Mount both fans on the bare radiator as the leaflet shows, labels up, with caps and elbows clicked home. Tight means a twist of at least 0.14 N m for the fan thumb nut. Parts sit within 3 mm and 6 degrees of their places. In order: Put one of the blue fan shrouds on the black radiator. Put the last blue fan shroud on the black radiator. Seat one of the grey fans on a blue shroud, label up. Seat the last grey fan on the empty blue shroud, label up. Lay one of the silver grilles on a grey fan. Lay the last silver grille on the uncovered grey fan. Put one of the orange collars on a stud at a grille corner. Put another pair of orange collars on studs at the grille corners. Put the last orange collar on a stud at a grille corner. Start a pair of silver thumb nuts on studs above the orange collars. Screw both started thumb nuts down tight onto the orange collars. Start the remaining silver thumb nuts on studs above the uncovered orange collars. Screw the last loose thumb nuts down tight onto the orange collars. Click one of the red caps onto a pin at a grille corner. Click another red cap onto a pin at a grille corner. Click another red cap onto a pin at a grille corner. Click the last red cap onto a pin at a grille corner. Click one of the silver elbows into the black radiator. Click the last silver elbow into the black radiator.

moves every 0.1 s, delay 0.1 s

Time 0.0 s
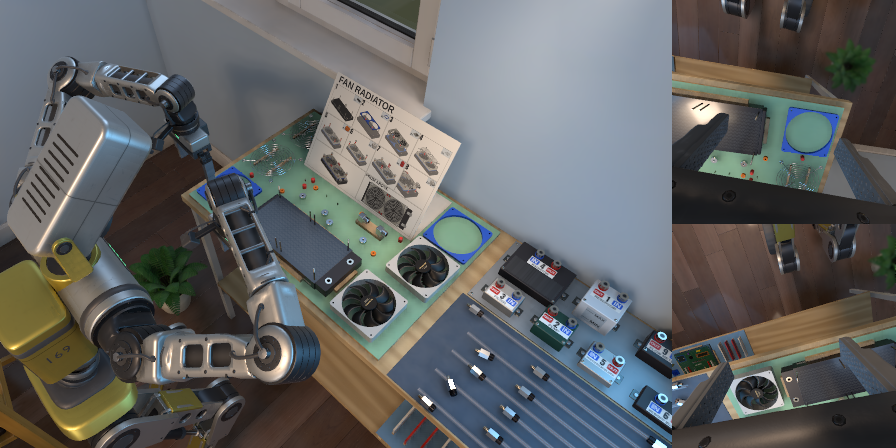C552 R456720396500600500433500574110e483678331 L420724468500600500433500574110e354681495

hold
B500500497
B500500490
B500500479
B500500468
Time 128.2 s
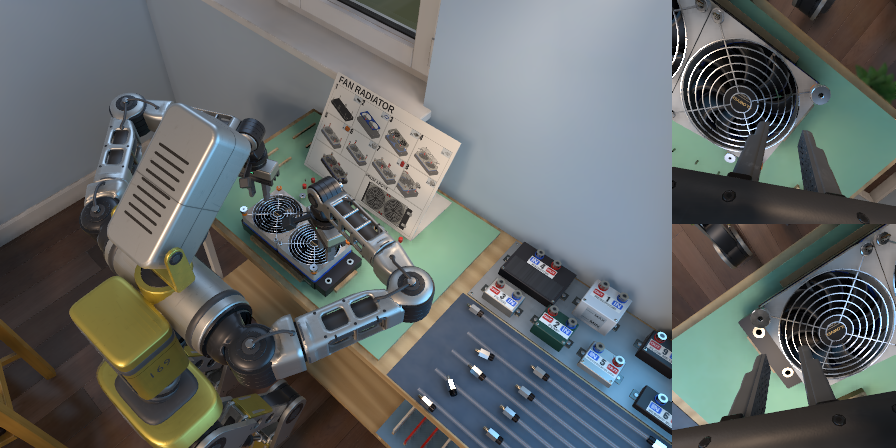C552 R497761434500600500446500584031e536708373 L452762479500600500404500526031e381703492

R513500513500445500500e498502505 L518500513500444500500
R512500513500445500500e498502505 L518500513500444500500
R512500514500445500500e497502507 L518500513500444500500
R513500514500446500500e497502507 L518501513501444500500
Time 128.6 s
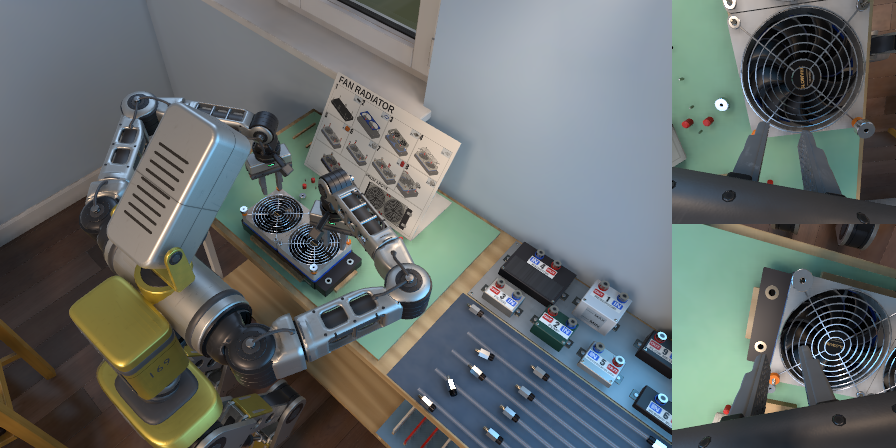C552 R502762439500600500404500529031e535709375 L459761484500600499410499457031e388702492

R513500514501446500500e497500506 L518500513501445500500
R513500513501445500500e497499506 L518501513501445499500
R513500513500445500500 L518503513500444499500
R513500514500445500500 L518504514500444499500
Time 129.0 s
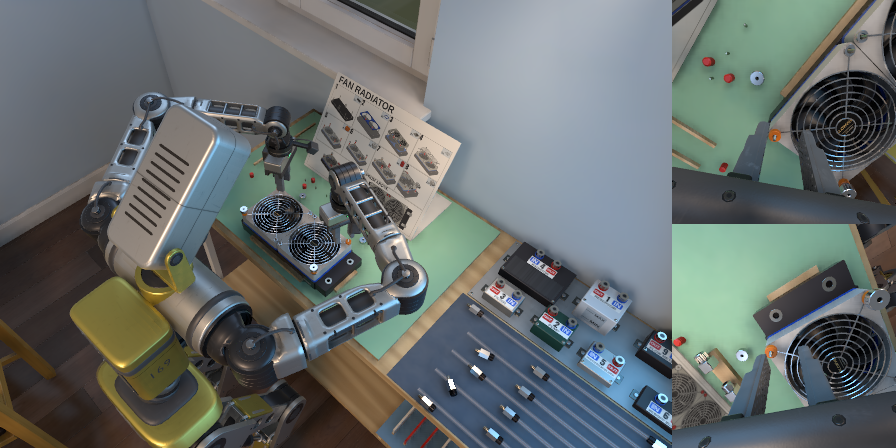C552 R508761445500600500417500444031e534709378 L468762491500600500480500402031e395702491

R512502514501445500500 L517509513500444500500
R513503514501445500500 L517515513500448500500
R513504513500445500500e495500509 L517523512500453500500
R513506513500445499500e495501509 L513526510500466500500
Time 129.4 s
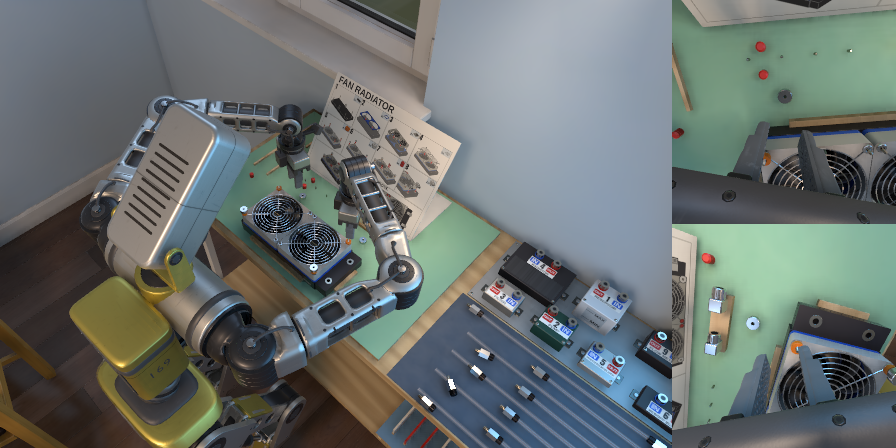C552 R513762450499600500473500404031e532711381 L474765496500600500547500412031e403703489

R513509514501445500500e495503508 L508523506501484500500
R512515513501448500500e495506509 L503516502501496500500
R511522512500454500500 L501508500
R509524510500467500500 L500501501
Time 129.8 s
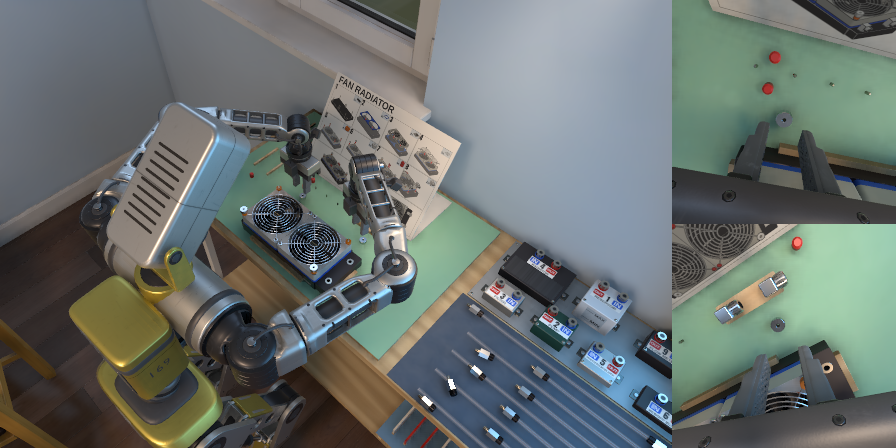C552 R518766456500600500549500413031e530712385 L478775498500600500572500431031e408708488

R506521507501484500500
R503515503
R501507501
hold
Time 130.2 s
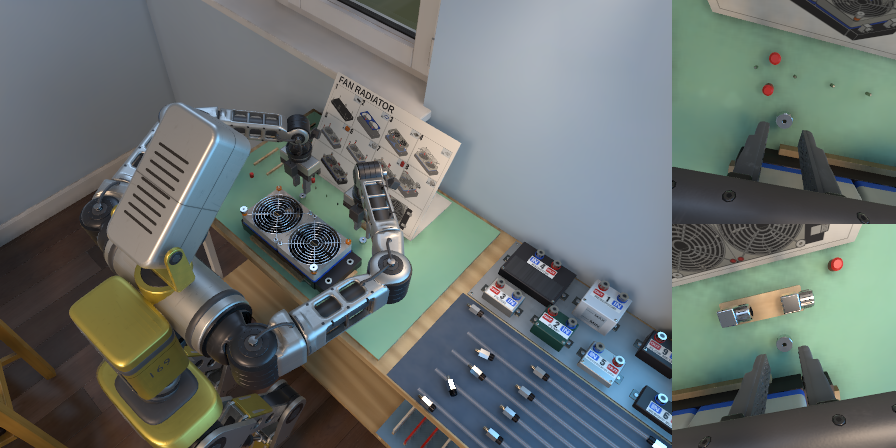C552 R521775459500600500572500431031e528717387 L478775499500600500572500431031e408708488

hold
R500505500 L500505500
R501511500 L500511500
R501517500 L500517500
R500519500 L500520500
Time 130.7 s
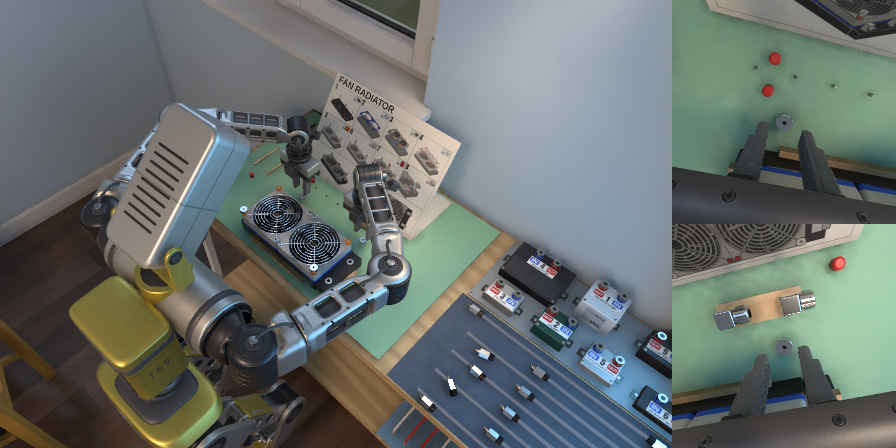C552 R521778459500600500572500431031e528718387 L478777499500600500572500430031e408709488

R499518499 L500518500
R500513500 L500513500
R500507500 L501507500
R500502500
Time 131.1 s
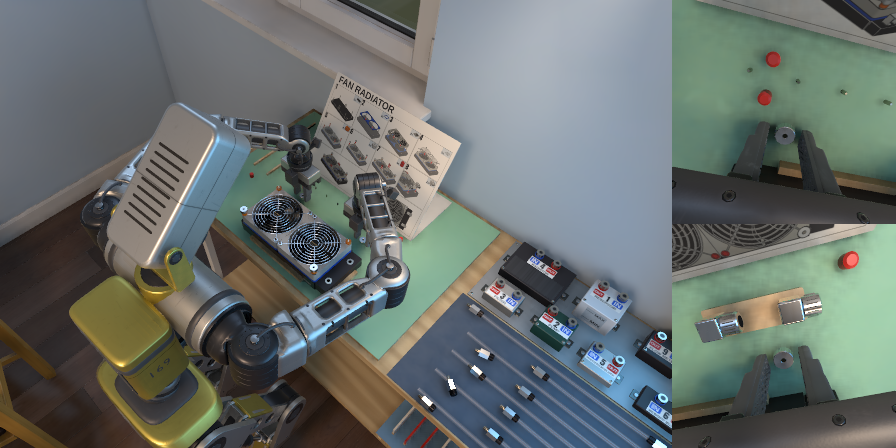C552 R521784459500600500572500431031e527722388 L478784499500600500572500431031e409712488

hold
R500499500500500500469 L499500499500500500469
hold
R500500500 L500500500
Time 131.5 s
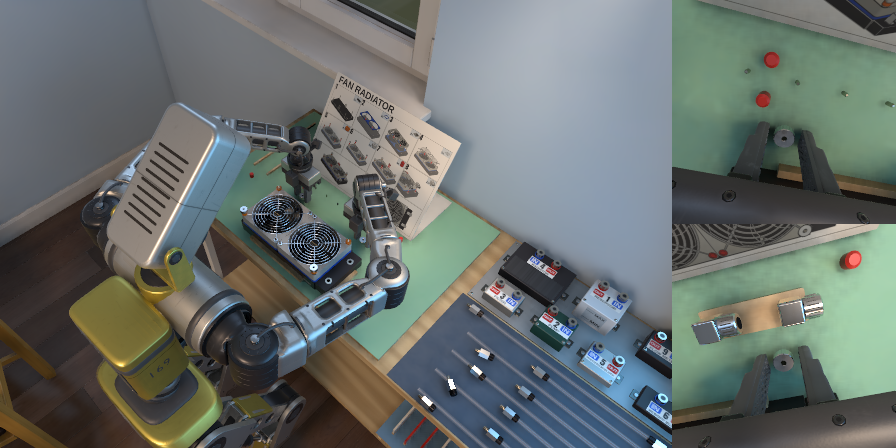C552 R521785459500600500572500431019e527722388 L478785499500600500572500430029e409713488

hold
hold
hold
R500492500 L500492500
R499481499500499500500 L499482500500497500500
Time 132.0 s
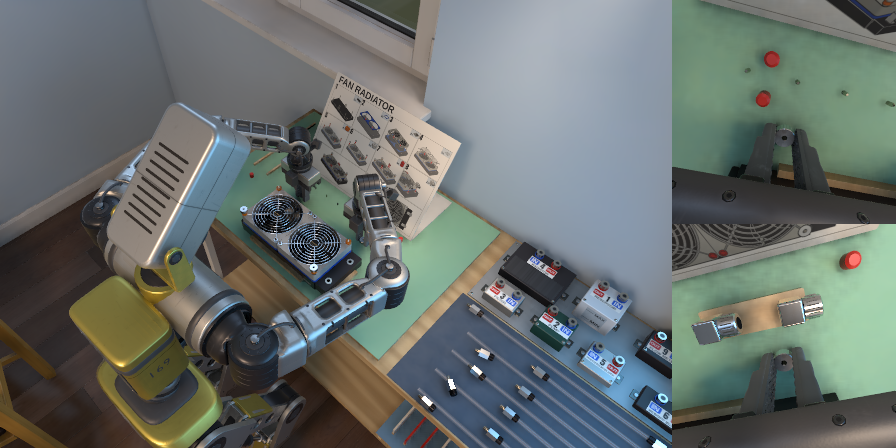C552 R521785459500600500572500431018e527722388 L478785499500600500572500431019e409713488

R494465493500491500500e507480493 L495470499500485500500
R489455488500483500500e509473490 L491462497500471500500
R487453485500479500500e509476489 L487458495500458500500
R487459485499478500500e506481490 L486460495500450500500e490484503
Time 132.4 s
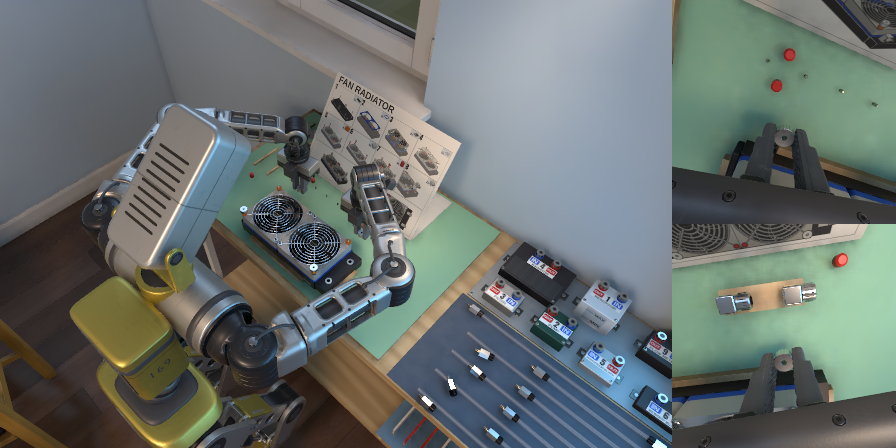C552 R519772456500600501580500440018e530715385 L476774498500600500585500447019e406707489

R486474484499475500500 L485471495499446500500e484480501
R486488484499474500500 L485482495499445500500
R487497486500479500500 L485489495500445500500
R491503490500486500500 L485496495500445501500
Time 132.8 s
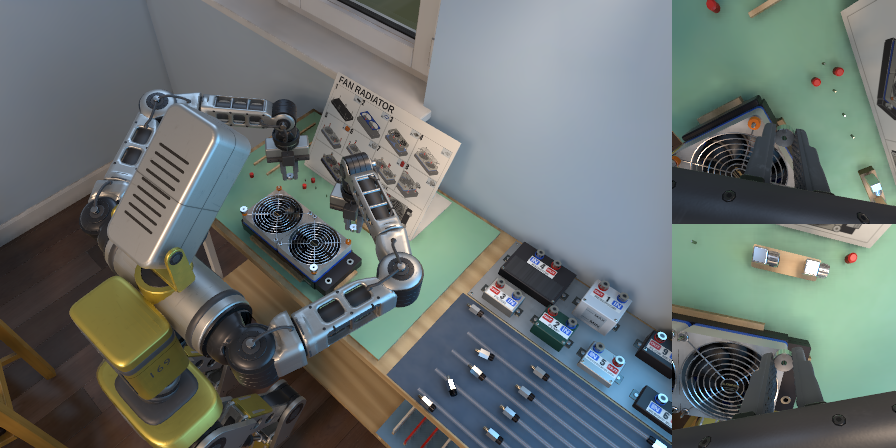C552 R513760450500600500596500472018e532709381 L470761496501600500598499520019e398698490

R495505495 L486499496500448500500
R499504498500498501500 L488500496500454500500
L491503497500467500500
L494505498499481500500
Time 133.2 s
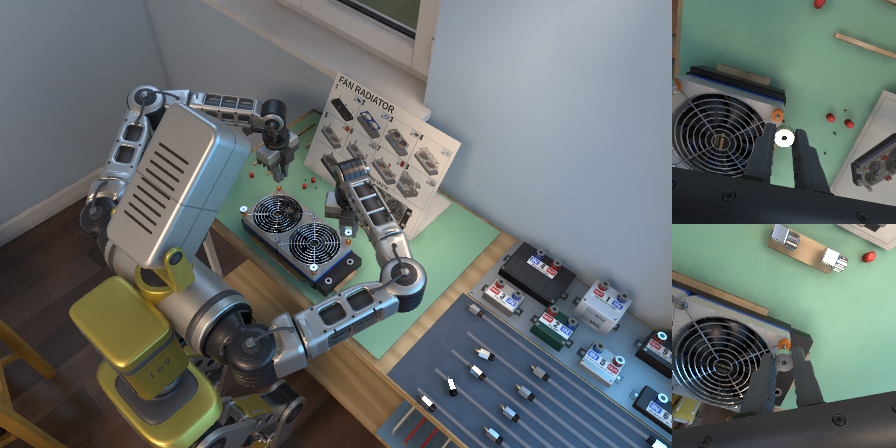C552 R510761447500600500599500485018e533710379 L464760494500600501558499581019e393696490

L497504499499492500500
L499503499
hold
hold
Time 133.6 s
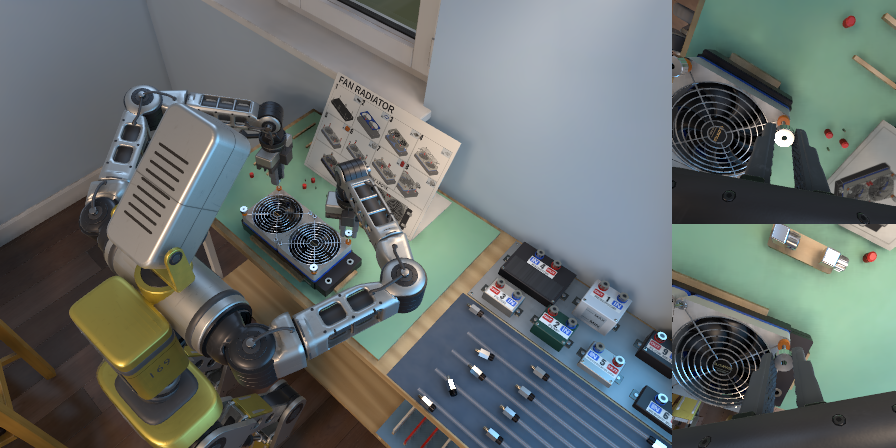C552 R510761447500600500599500485018e533710379 L463761493500600500543500590019e391697490

hold
R500503500 L500503500
R500506501 L500506500
R500509501 L500509500
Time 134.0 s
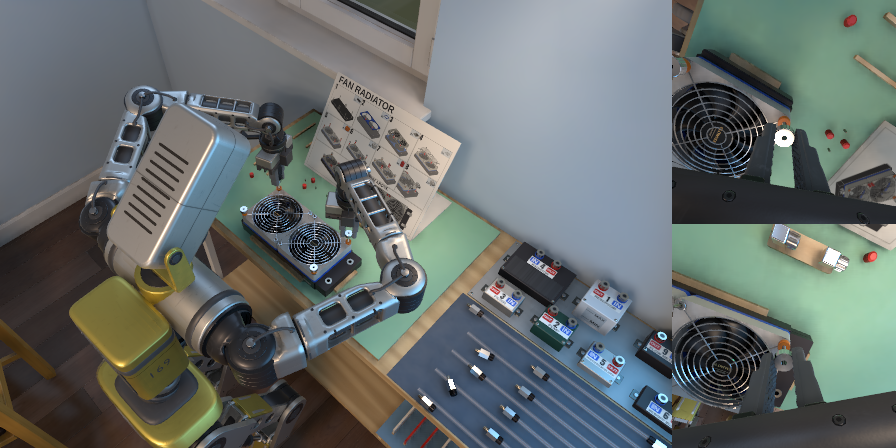C552 R510762447500600500599500485018e533710379 L463762493500600500543500590019e391697490

R500510501 L501509500
R500508500 L501508500
R500506500 L500507501
hold
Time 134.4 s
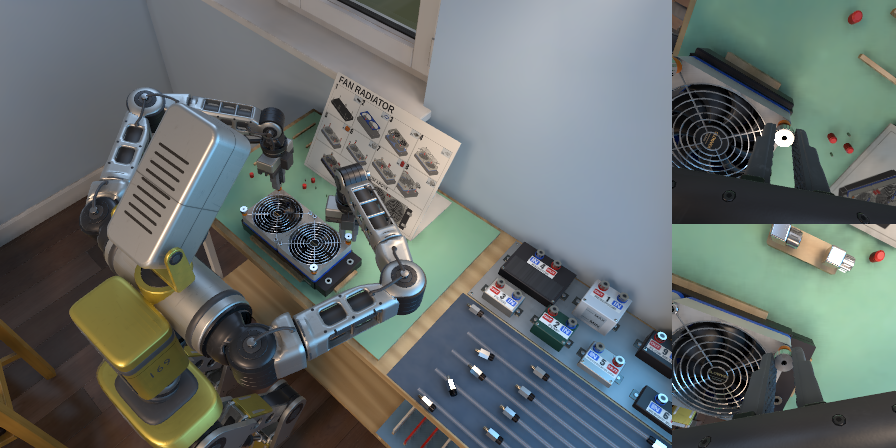C552 R510766447500600500599500485018e533712379 L463766493500600500543500590019e392698491

R500502500
hold
hold
R500500500500523500500 L499501500500524500500e500499500
R500500500500547500500 L499501501500548500500
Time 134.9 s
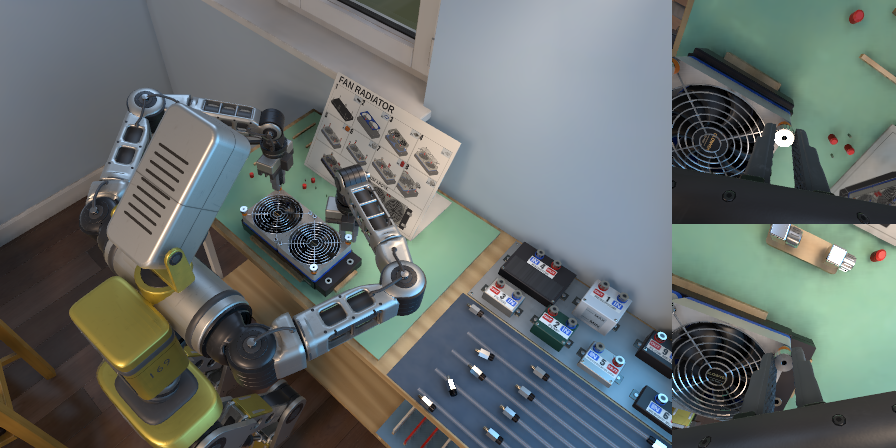C552 R510766447500600500598500482017e533713379 L463766493500600500546500589019e392699491

R500501500500558500500 L499501501500558500500
R500501500499558500500e500499501 L499501501500559500500
R500501500499558500500 L499501501500559500500
R500500500500558500500 L499501501500559500500
